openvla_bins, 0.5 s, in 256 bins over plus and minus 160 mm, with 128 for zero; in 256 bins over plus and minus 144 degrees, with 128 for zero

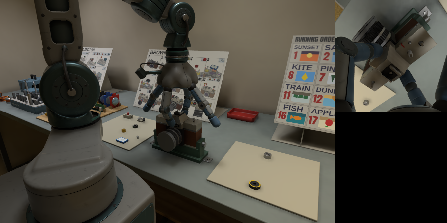R 29 17 621, 3 94 35, 56 -30 77, 43, tips 0 -31 157, 115 0 146, 0 32 157, -116 0 145. Base. Camera 350, -3 -94 -35

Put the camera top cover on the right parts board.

128 116 123 128 130 129 45 128 128 128 121 128 132 128 128 128 135 128 132 128 128 128
